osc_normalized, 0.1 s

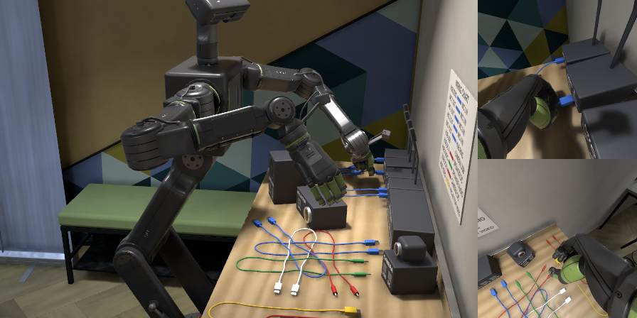R 412 -392 292, 29 46 -84, 60 -77 -21, 19, tips 15 30 125, 21 64 125, 4 64 125, -12 65 122, -27 67 109. L 534 380 30, 40 9 -91, 18 -98 -2, 0, tips 11 -47 103, 20 -49 106, 7 -45 62, -10 -43 56, -22 -42 51. Base. Camera 440 -1563 794, -20 92 -35, 98 21 0

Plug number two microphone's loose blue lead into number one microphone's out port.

[0.000, 0.000, 0.000, 0.000, 0.000, 0.000, 0.59, 0.000, 0.000, 0.000, 0.000, 0.000, 0.000, 0.000, 0.000, 0.000, 0.000, 0.000, 0.000, 0.000, 0.000, 0.000, -0.057, 0.013, -0.028, 0.003, 0.014, 0.008, 1.00, 0.001, 0.000, 0.008, 0.000, 0.000, 0.000, 0.000, 0.000, 0.000, 0.000, 0.000, 0.000, 0.000, 0.000, 0.000, 0.000, 0.000, 0.000]
